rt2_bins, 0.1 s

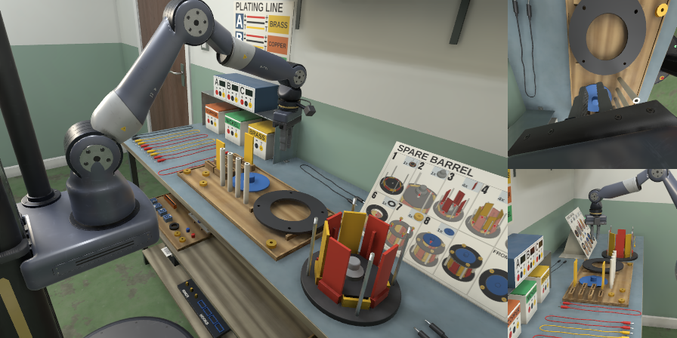R 609 -69 214, 0 0 -100, -94 -34 0, 19. Base. Camera -72 -756 605, 56 70 -45, 79 -61 4

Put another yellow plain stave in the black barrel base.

0 132 150 127 128 127 120 211 128 128 128
